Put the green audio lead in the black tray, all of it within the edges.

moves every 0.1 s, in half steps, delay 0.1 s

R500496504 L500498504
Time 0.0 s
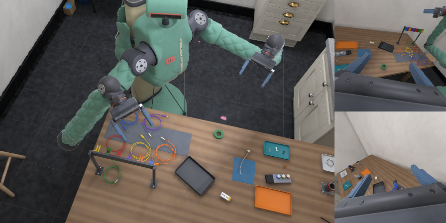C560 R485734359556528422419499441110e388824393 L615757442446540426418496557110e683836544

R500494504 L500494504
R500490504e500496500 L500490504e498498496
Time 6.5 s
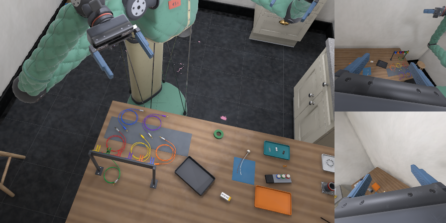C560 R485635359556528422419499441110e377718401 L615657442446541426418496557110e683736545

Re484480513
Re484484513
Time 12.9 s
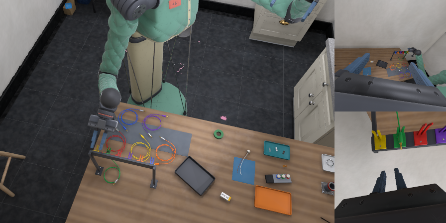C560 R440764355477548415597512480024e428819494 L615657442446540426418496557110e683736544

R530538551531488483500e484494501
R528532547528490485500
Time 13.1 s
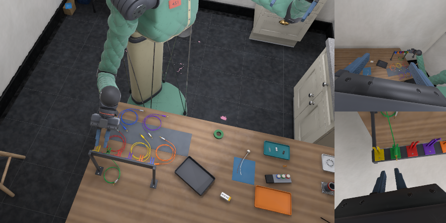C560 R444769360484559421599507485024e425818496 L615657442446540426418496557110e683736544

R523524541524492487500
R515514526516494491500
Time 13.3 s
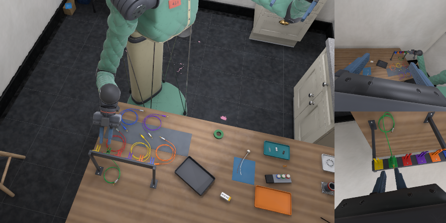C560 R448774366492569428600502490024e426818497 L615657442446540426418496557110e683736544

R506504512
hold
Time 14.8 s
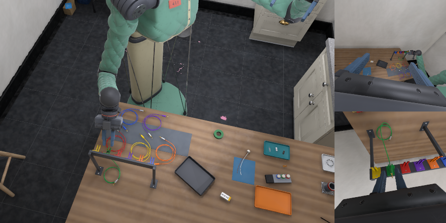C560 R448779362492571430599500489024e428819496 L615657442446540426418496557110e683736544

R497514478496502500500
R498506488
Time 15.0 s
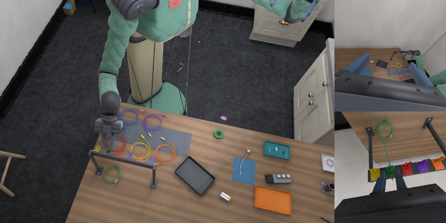C560 R448781360492571430599501489024e428819496 L615657442446540426418496557110e683736544

hold
R498498502
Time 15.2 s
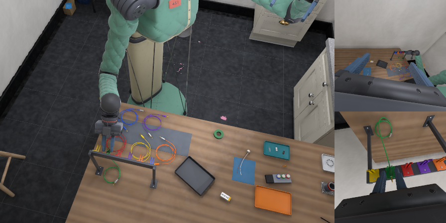C560 R448782359492570429599500488024e428819496 L615657442446540426418496557110e683736544

R500498502500500500476
hold
hold
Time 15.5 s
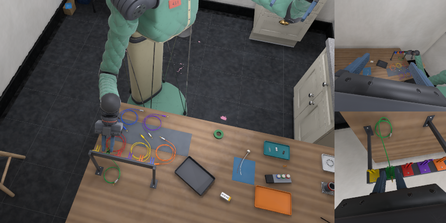C560 R448782359492570429599500488024e429819496 L615657442446540426418496557110e683736544

hold
hold
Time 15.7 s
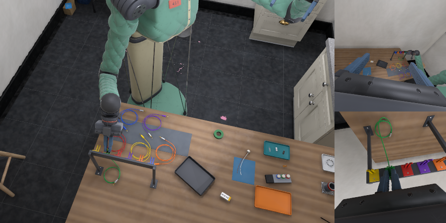C560 R448782359492570429599500488008e429819495 L615657442446540426418496557110e683736544

hold
R498482506500502500500
R500470512
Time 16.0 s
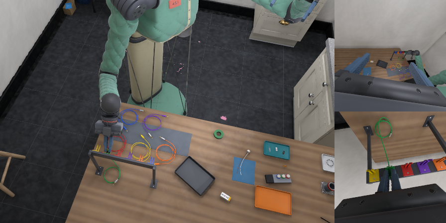C560 R448782359492570429599500488007e429819495 L615657442446540426418496557110e683736544

R505476530
R510490548
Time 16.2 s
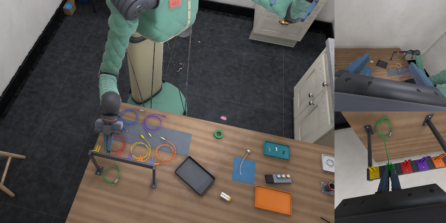C560 R448778361491570429599500488007e429819495 L615657442446540426418496557110e683736544

R506514550
R499540542500502500500
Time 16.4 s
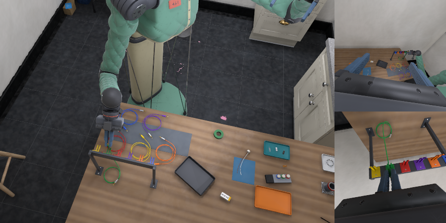C560 R449778365491570429599500487007e429819498 L615657442446541426418496557110e683736544

R491572526500504498500
R484592509500506498500
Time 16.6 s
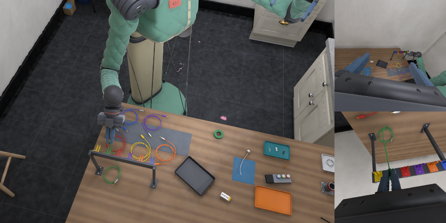C560 R449782369490570429599500487007e430819506 L615657442446540426418496557110e683736544

R482600497500506500500e518498557
R482598489500506500500e515498540
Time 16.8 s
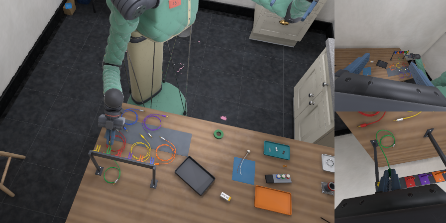C560 R448792371489570430599500485007e433819515 L615657442446540426418496557110e683736544

R485586474500506500500
R487576458500508500500
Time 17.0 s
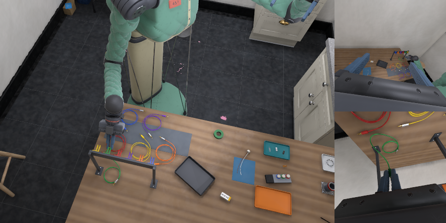C560 R446803369488570430598500482007e434819520 L615657442446540426418496557110e683736544

R490564448500508500500
R496552444
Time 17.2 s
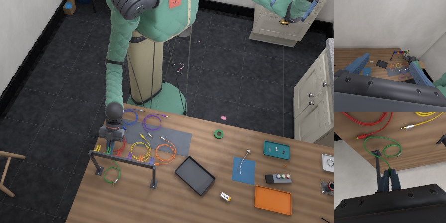C560 R445812365486570430598500480007e437820519 L615657442446540426418496557110e683736544

R502540440500502500500
R508530442
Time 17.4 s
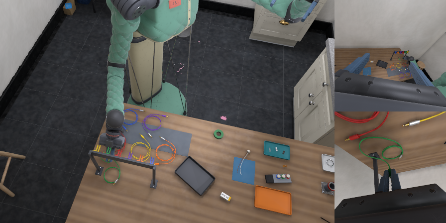C560 R445820357484571431597500478007e439821512 L615657442446540426418496557110e683736544

R524524445
R539520457
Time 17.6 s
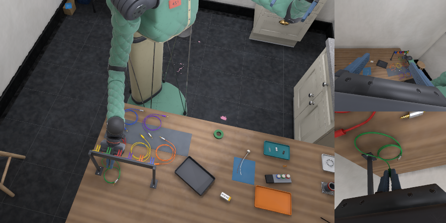C560 R445822351484571431597500477007e440822509 L615657442446540426418496557110e683736544

R549518482
R552516508
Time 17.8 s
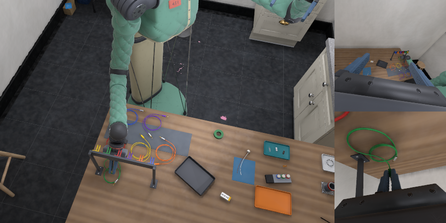C560 R451825345484571431597500477007e446823504 L615657442446540426418496557110e683736544

R545514526
R533514537
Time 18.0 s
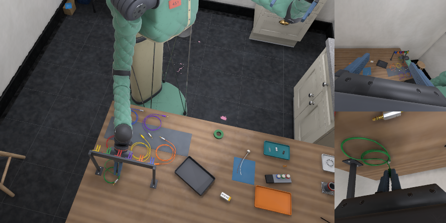C560 R455827346484571431597500477007e448824505 L615657442446541426418496557110e683736544

R523516539e515500534
R515516538e511498532
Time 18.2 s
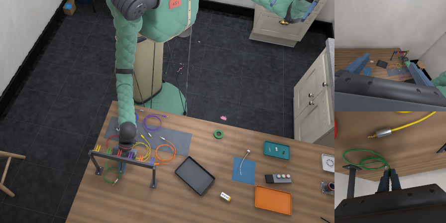C560 R460829351484570431597500477007e451824511 L615657442446540426418496557110e683736544

R513516534e513498530
R511514526500500500540
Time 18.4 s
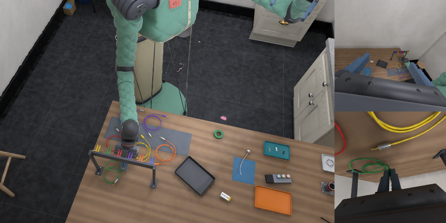C560 R462831355484571431597500477007e452823513 L615657442446540426418496557110e683736544

R505510516500500500540
R500502506500500500540
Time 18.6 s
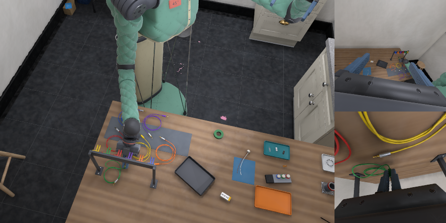C560 R463833357484570431597500477007e453823517 L615657442446540426418496557110e683736544

R498498502500500500540
R498498500500500500540
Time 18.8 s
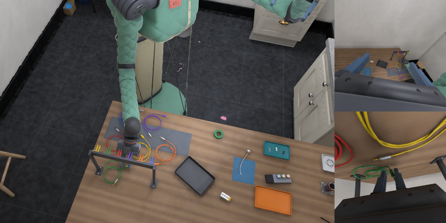C560 R463833358484570431597500477032e453823518 L615657442446540426418496557110e683736544

R498498500500500498528
R498498500
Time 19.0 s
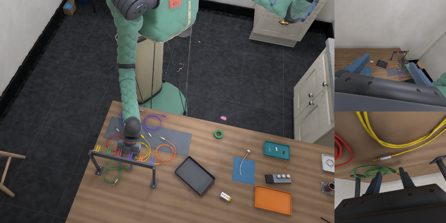C560 R463833358484570431597500477047e453823518 L615657442446540426418496557110e683736544

R498498500500500500500
R496498500500500500477
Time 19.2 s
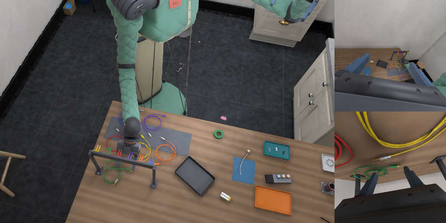C560 R463833358484570431597499477076e453823518 L615657442446540426418496557110e683736544

R492490492
R483482483
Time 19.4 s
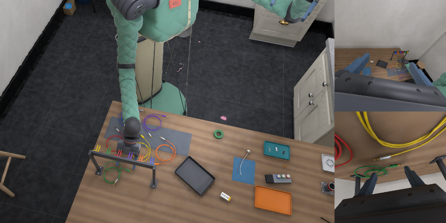C560 R463833358484570431597500477076e453823517 L615657442446540426418496557110e683736544

R467490479
R453502480
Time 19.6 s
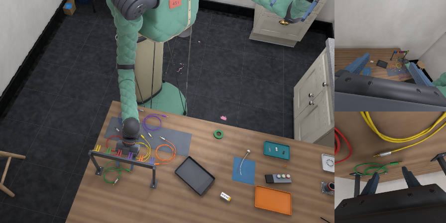C560 R462831356484570431597500477053e452823515 L615657442446540426418496557110e683736544

R455506484
R466504487
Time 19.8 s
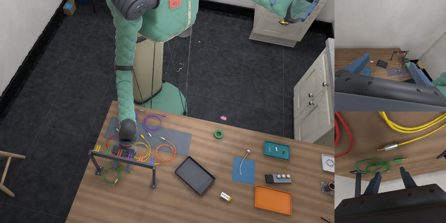C560 R457831354484571431597500477053e449823513 L615657442446540426418496557110e683736544

R482502495
hold
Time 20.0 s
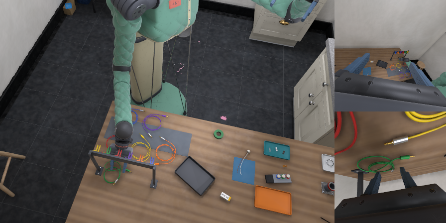C560 R453832352484571431597500477053e446823512 L615657442446540426418496557110e683736544

hold
hold
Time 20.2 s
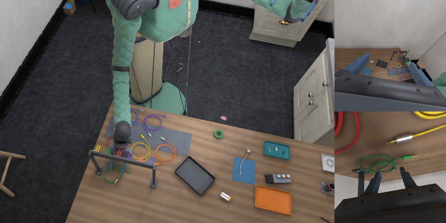C560 R452832352484571431597500477053e446823512 L615657442446540426418496557110e683736544

R498502500
R498508500
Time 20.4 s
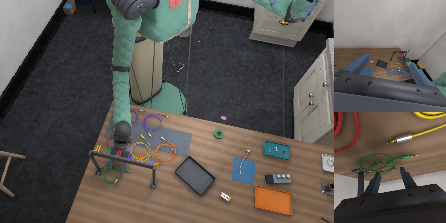C560 R453832352484570431597500477053e446823512 L615657442446540426418496557110e683736544

R498510500
R500508500500500502500
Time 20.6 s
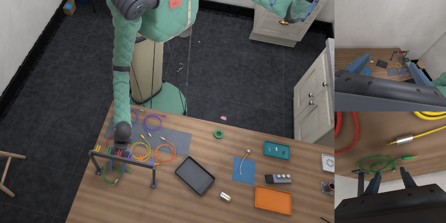C560 R453833352484571431597500477053e446823512 L615657442446540426418496557110e683736544

R500508500
R498508500
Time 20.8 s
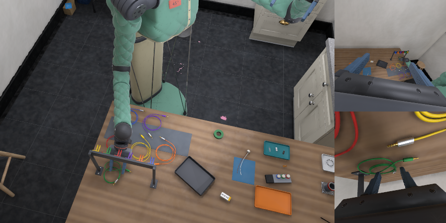C560 R453834352484570431597500477053e446823512 L615657442446540426418496557110e683736544

R498508500
R498506500
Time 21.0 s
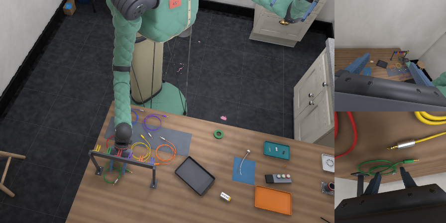C560 R453836351484570431597501477053e446823512 L615657442446540426418496557110e683736544

R498504500
R500504502
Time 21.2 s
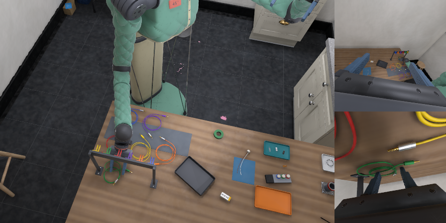C560 R453837351484570431597501477053e446823512 L615657442446540426418496557110e683736544

R500504502
R498504502
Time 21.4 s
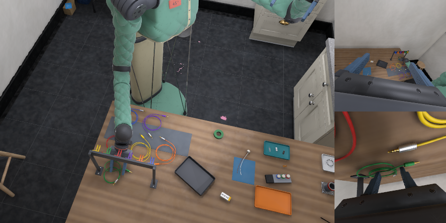C560 R453837351484570431597501477053e447823512 L615657442446540426418496557110e683736544

R498498500
hold
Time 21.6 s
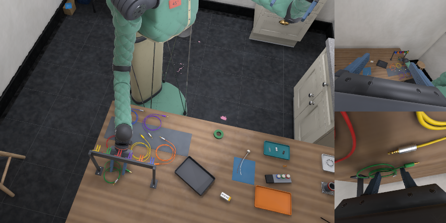C560 R453837351484570431597500477053e447823512 L615657442446540426418496557110e683736544

hold
R498498502
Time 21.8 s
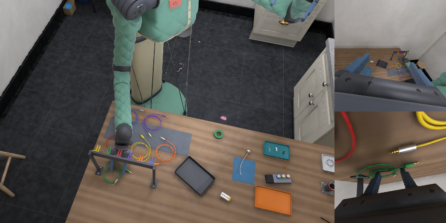C560 R453837351484570431597500477053e447823512 L615657442446540426418496557110e683736544

hold
hold
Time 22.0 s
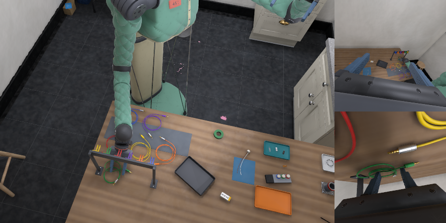C560 R453837351484570431597500477053e447823512 L615657442446540426418496557110e683736544

R498498500500500500460
R498498500500500500460
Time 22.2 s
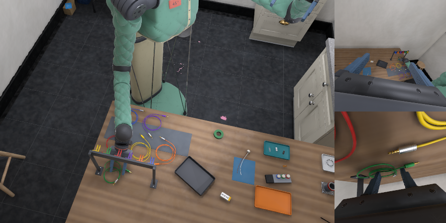C560 R453837351484570431597501477053e447823512 L615657442446540426418496557110e683736544

R498498500500500500460
R498498502500500500461
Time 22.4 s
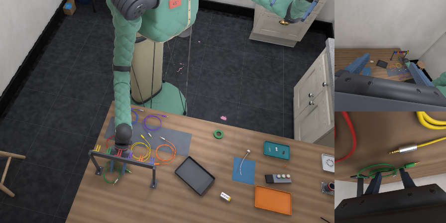C560 R453837351484570431597501477028e447823512 L615657442446540426418496557110e683736544

R500498502
hold
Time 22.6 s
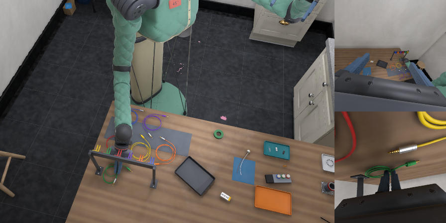C560 R453837351483570431597501477003e447823512 L615657442446540426418496557110e683736544

hold
hold
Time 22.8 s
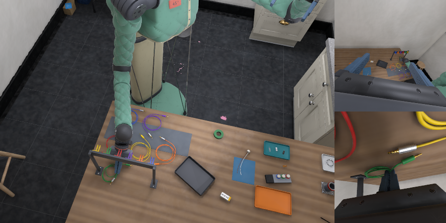C560 R453837351483570431597501477003e447823512 L615657442446540426418496557110e683736544

hold
hold
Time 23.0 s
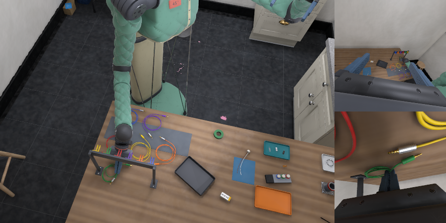C560 R453837351483570431597501477003e447823512 L615657442446540426418496557110e683736544

R496482506
R496464514
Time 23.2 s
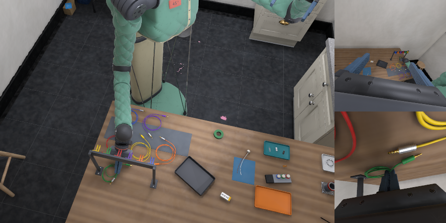C560 R453837351483570431597501477003e447823512 L615657442446540426418496557110e683736544

R497454520
R501446524
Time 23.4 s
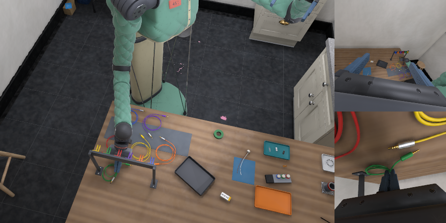C560 R453834353484570431597501477003e446823513 L615657442446540426418496557110e683736544

R511440532
R521438537
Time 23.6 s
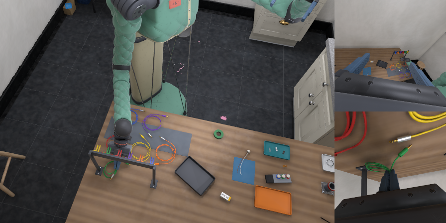C560 R453828355484570431597501477003e446822514 L615657442446540426418496557110e683736544

R527438543
R536438545
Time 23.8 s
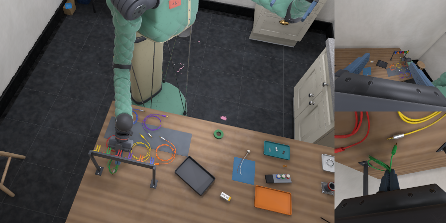C560 R455821359484570431597501477003e447822516 L615657442446540426418496557110e683736544

R543442543
R551446534e536506495
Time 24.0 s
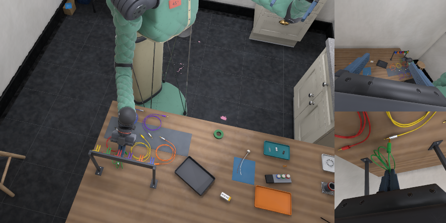C560 R459814364484570431597501477003e450822518 L615657442446540426418496557110e683736544

R569454522500506500500e559510480
R582468505500512498500e589512469
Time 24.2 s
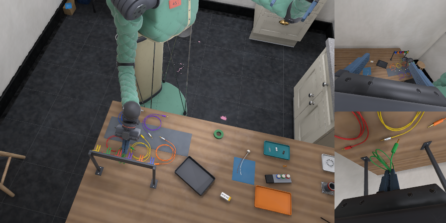C560 R465809369483570431597501477003e453823519 L615657442446540426418496557110e683736544

R590482491500514498500e603508460
R595492481500514500500e605506456
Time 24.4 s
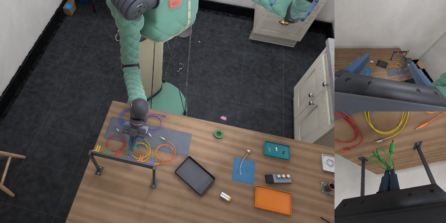C560 R474805369481570432596500473003e462824517 L615657442446540426418496557110e683736544

R593496479500514500500e591502455
R595496479500514500500e550502442
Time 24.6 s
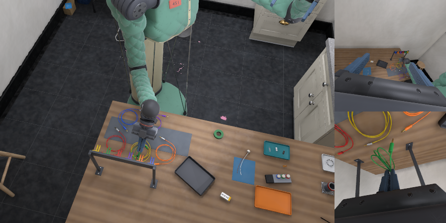C560 R488804367476571433594500466003e478825511 L616657442446540426418496557110e683736544

R593498477500514500500e544500440
R593502477500514498500e562496446
